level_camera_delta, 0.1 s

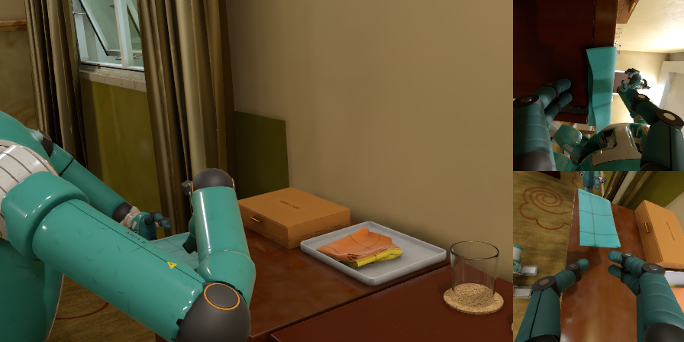R -125 424 1089, -14 65 75, 79 -38 48, 27, tips 0 -23 146, 12 21 147, -12 22 146. L -263 536 1367, 63 9 -77, 6 -100 -7, 79, tips 0 49 146, 12 -48 147, -12 -48 147. Base. Camera 520, -2 26 97, 100 7 0

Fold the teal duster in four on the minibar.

R512495464502500495501t500500500i500500500m500500500 L499498499499499499501t500500500i500500500m500500500 B500500500
